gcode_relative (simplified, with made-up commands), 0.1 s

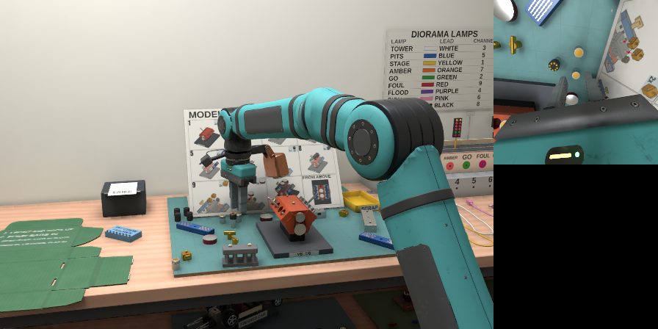R 753 498 54, 0 0 -100, 77 64 0, 33. Camera -433 289 473, 96 15 -24, 15 -99 -1

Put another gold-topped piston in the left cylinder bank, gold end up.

G91 G1 X0.5 Y-0.2 Z-4.5
